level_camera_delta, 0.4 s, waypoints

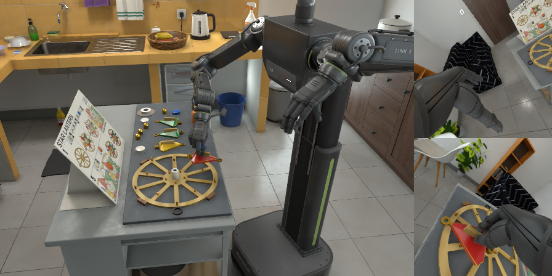R -23 724 1083, -1 100 -6, -21 -6 -98, 3, tips 13 31 105, 20 46 106, 6 47 105, -8 36 47, -19 35 42. L 227 405 733, 0 100 0, 92 0 40, 81, tips 13 10 103, 18 -89 104, 3 -90 105, -11 -90 102, -24 -88 86. Base. Camera 830, 0 52 85, 100 0 0

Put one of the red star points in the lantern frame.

R500500501500499500497t503514495i498492497m500496498r500499501l501499501 L500499502500500500500t500500500 B533552493
